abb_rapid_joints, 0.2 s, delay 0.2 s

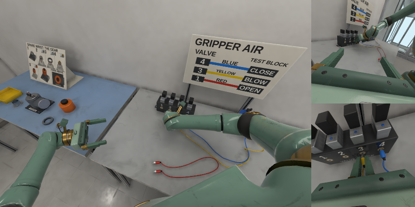R joints 40 40 -75 92 31 -99 -42, 491 -326 54, 56 -51 -66, -67 -74 0, 12. L joints 34 14 -21 50 144 -107 112, 472 83 149, -9 -99 -7, -100 9 0, 110. Torso joints 495. Base. Camera 99 -29 654, 64 -25 -72, -37 -93 0
T_ROB_R: MoveAbsJ [40.2,39.9,-75.4,91.5,31.0,-98.7,-42.4], vmax, fine, tool0;
T_ROB_R: g_MoveTo 11.5;
T_ROB_L: MoveAbsJ [33.8,14.4,-21.4,49.5,143.8,-107.0,111.6], vmax, fine, tool0;
T_ROB_L: g_MoveTo 110.0;
Set_torso [495.4];
Set_base [0.0,0.0,0.0];

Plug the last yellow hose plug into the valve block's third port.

T_ROB_R: MoveAbsJ [41.4,40.1,-75.5,89.0,30.9,-95.6,-44.5], vmax, fine, tool0;
T_ROB_R: g_MoveTo 0.4;
T_ROB_L: MoveAbsJ [34.1,14.1,-21.4,48.9,143.7,-107.1,111.5], vmax, fine, tool0;
